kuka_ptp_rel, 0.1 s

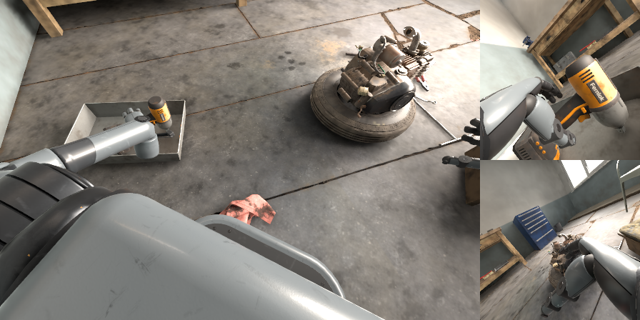R joints -23 78 -2 122 20 4 122, 540 -288 410, 38 86 -33, 92 -38 9, 96, tips 17 -13 122, 29 106 123, 6 107 125, -18 107 121. L joints -15 63 -13 94 156 61 -69, 435 633 121, 32 51 -80, -39 -70 -60, 77, tips 17 -1 123, 28 -94 125, 6 -94 124, -17 -94 121. Torso joints 18. Camera 111 29 757, 46 22 -86, 44 -90 0

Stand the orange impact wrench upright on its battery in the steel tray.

L: PTP_REL {A1 1.37, A2 -1.12, A3 -0.69, A4 -2.52, A5 -1.05, A6 -1.26, A7 0.40}
L: GRIP(75.7)
L: SET_thumb({thumb_x 0.0, thumb_y 2.3, thumb_z 1.0})
L: SET_index({index_x -0.1, index_y 2.6, index_z -1.1})
